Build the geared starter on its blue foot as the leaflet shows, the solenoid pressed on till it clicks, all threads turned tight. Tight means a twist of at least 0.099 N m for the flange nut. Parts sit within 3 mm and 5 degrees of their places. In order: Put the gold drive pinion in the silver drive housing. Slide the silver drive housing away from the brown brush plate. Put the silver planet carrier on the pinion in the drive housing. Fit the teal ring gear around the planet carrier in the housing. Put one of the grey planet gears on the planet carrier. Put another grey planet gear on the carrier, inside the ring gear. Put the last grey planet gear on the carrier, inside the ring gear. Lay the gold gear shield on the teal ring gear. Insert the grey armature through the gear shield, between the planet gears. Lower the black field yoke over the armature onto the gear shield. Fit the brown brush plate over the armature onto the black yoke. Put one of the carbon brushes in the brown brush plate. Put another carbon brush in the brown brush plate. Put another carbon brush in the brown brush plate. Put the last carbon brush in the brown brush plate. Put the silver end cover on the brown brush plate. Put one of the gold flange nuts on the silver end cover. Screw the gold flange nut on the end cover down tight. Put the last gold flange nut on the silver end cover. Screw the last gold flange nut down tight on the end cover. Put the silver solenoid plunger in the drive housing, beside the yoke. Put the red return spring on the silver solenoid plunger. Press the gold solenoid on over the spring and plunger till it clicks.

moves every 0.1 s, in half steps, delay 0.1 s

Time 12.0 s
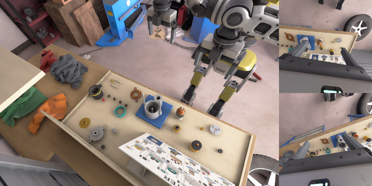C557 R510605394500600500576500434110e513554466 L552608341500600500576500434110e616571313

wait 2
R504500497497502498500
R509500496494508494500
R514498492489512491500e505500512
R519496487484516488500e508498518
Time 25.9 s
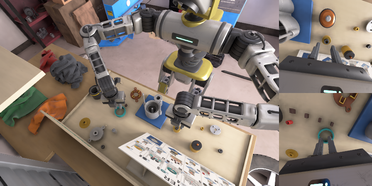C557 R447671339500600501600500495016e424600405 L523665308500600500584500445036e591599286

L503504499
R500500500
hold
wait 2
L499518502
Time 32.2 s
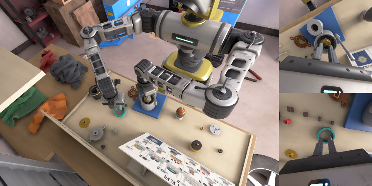C557 R447671338500600500600500495016e424601405 L488659346501600500535500406019e543596301

hold
L500518500
L500538500
L500540500
L500528500
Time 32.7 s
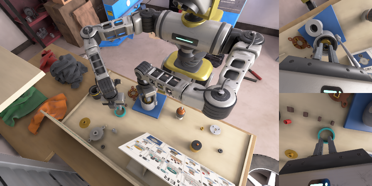C557 R447671338500600500600500495016e424601405 L488663346501600500535500406019e543598301

L500514500
L500506500502500501510
L500500500502500501507
L500500500500500500500
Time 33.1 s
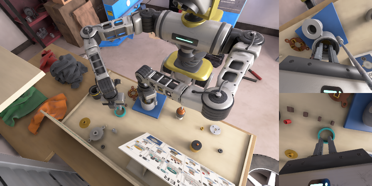C557 R447671338500600500600500495016e424601405 L488667346500600500535500406024e543601301

L500500500
L500500500500500500512
L501496498
L503492499500500500524
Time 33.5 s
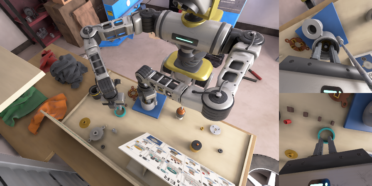C557 R447671338500600500600500495016e424601405 L488667346500600500535500406028e543601301

hold
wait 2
R502500501
hold
hold
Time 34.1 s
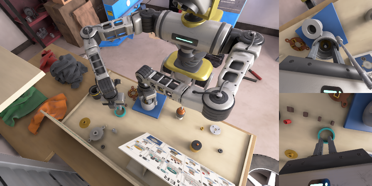C557 R447671338500600500600500495016e424601405 L488667346500600500535500406043e543600301

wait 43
L501494498
L506494490500502500500
L509494480500506500500
L513496468498508499500
L518496460498510499500
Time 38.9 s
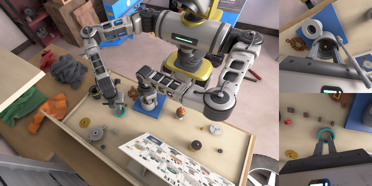C557 R446671339500600500600500495016e423601405 L489666346500600501533501406043e544600300

L520496452497510498500
R503500495 L521498446496510495500
L522498444496510495500
L522498441493506496500
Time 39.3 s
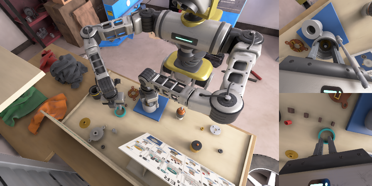C557 R447671339500600500600500495016e424601405 L491666341498600504527504404042e550601297

L522498441491508495500
L520498445491508495500
R501500498 L515498453491506495500
L511498460491504495490
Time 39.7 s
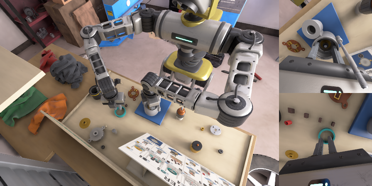C557 R447671339500600500600500495016e424601405 L493666337498600504523504403042e554600295

hold
hold
hold
hold
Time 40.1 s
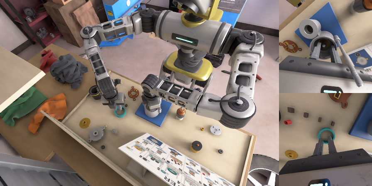C557 R447671338500600500600500495016e424601405 L494666334499600502522503403031e554600294

L502498488495500497500
hold
hold
L500496500497500498497
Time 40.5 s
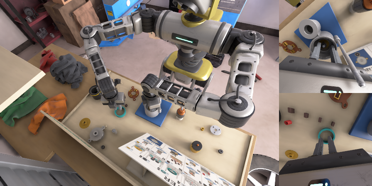C557 R447671339500600500600500495016e424601405 L494666334500600502522502402031e554600294

L498492508
L497474510
L499456506500498500500
L500450500500490500500
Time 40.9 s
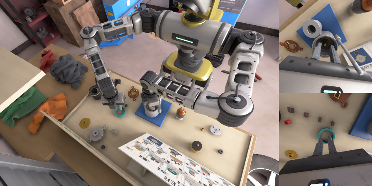C557 R447671338500600500600500495016e424601405 L493662336501600500522500403028e552598295

L504450493500480500500
L504444484500472500500
L508440473500468500500
L517448457500466500500
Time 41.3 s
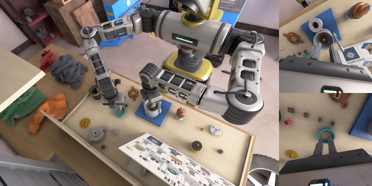C557 R447671338500600500600500495016e424601405 L494649332500600500541500409028e556591294

L527460444500464500504e548472483
L535476437500464500500
L543490435500464500504
L549504438500462500500
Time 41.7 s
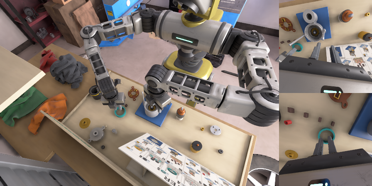C557 R447671338500600500600500495016e424601405 L502643319500600500564500424036e568587290

L551512442500462500504
L554518448500464500500
L559522453498464499503
L563526457499462497500
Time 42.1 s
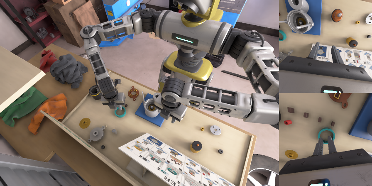C557 R447671338500600500600500495016e424601405 L514646307500600500583500445043e583589287

L564528463500462500504
L567530471500464500500
L568532476500464500503e571510508
L571532480500464500500
